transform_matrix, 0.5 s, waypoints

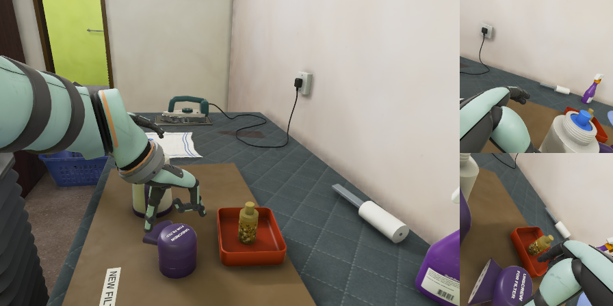R 485 -264 119, 0 0 -100, 99 13 0, 56, tips 13 -7 104, 13 86 105, 6 37 62. L 451 6 166, 23 -87 -44, -97 -25 0, 81, tips 13 26 94, 17 -105 94, 4 -105 96. Base. Camera 404 -642 398, 38 84 -38, 92 -39 5
right matrix: -0.130 0.991 -0.001 0.485 0.991 0.130 -0.004 -0.264 -0.004 -0.002 -1.000 0.119; gripper: 0.056; thumb: 0.013 -0.007 0.104; index: 0.013 0.086 0.105; middle: 0.006 0.037 0.062
left matrix: 0.112 -0.967 0.227 0.451 -0.424 -0.253 -0.870 0.006 0.899 0.001 -0.439 0.166; gripper: 0.081; thumb: 0.013 0.026 0.094; index: 0.017 -0.105 0.094; middle: 0.004 -0.105 0.096
base: 0.000 0.000 0.000

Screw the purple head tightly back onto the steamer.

right matrix: -0.131 0.991 -0.001 0.486 0.991 0.131 -0.003 -0.264 -0.003 -0.002 -1.000 0.079; gripper: 0.047; thumb: 0.013 -0.002 0.105; index: 0.013 0.079 0.105; middle: 0.006 0.036 0.062
left matrix: 0.115 -0.966 0.230 0.467 -0.424 -0.257 -0.869 -0.054 0.898 0.002 -0.439 0.122; thumb: 0.013 0.016 0.100; index: 0.018 -0.093 0.102; middle: 0.003 -0.094 0.103
